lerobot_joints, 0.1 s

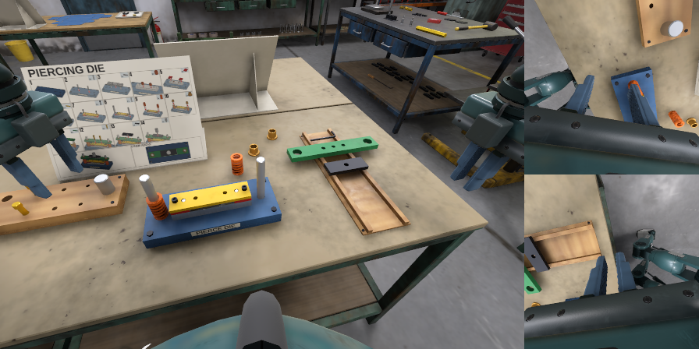R joints 117 71 -103 113 -77 99 -62, 388 -332 212, -1 -1 -100, -97 -26 1, 15. L joints 97 71 -79 113 -80 106 -62, 390 330 213, -1 0 -100, 96 -27 -1, 51. Torso joints 365. Base. Head 0 43. Camera 112 -1 479, 73 0 -68, 0 -100 0
{"right_j1.pos": 117.5, "right_j2.pos": 70.8, "right_j3.pos": -103.0, "right_j4.pos": 113.4, "right_j5.pos": -76.7, "right_j6.pos": 99.3, "right_j7.pos": -62.5, "right_grip.pos": 14, "left_j1.pos": 97.0, "left_j2.pos": 70.7, "left_j3.pos": -79.0, "left_j4.pos": 112.9, "left_j5.pos": -80.5, "left_j6.pos": 105.6, "left_j7.pos": -61.9, "left_grip.pos": 46, "t1.pos": 365.4, "forward.pos": 0.0, "left.pos": 0.0, "turn_left.pos": 0.0, "pan.pos": 0.0, "tilt.pos": 43.1}

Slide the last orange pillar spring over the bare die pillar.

{"right_j1.pos": 117.5, "right_j2.pos": 70.7, "right_j3.pos": -103.0, "right_j4.pos": 113.4, "right_j5.pos": -76.7, "right_j6.pos": 99.3, "right_j7.pos": -62.5, "right_grip.pos": 14, "left_j1.pos": 97.0, "left_j2.pos": 70.8, "left_j3.pos": -79.0, "left_j4.pos": 112.9, "left_j5.pos": -80.5, "left_j6.pos": 105.5, "left_j7.pos": -61.9, "left_grip.pos": 46, "t1.pos": 365.4, "forward.pos": 0.0, "left.pos": 0.0, "turn_left.pos": 3.2, "pan.pos": 0.0, "tilt.pos": 43.1}
